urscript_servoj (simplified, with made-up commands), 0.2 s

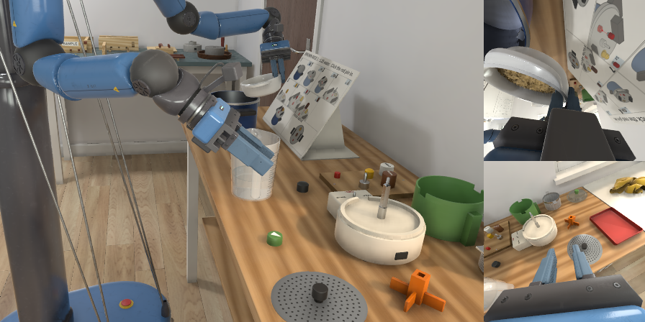R joints 34 -12 113 30 -55 142, 490 -383 214, 81 -5 -59, -6 -100 0, 32. L joints 34 27 69 39 -106 63, 553 369 202, 18 -60 -78, 98 5 19, 11. Torso joints 839. Base. Camera 464 -1072 488, -1 93 -37, 100 3 5
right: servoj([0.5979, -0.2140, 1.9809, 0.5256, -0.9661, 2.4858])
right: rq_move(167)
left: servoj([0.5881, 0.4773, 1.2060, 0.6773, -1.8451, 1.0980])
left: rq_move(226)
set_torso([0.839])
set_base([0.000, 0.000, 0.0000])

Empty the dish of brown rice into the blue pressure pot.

right: servoj([0.6000, -0.2145, 1.9809, 0.5278, -0.9666, 2.4834])
left: servoj([0.5877, 0.4793, 1.2076, 0.6761, -1.8530, 1.1047])
left: rq_move(255)
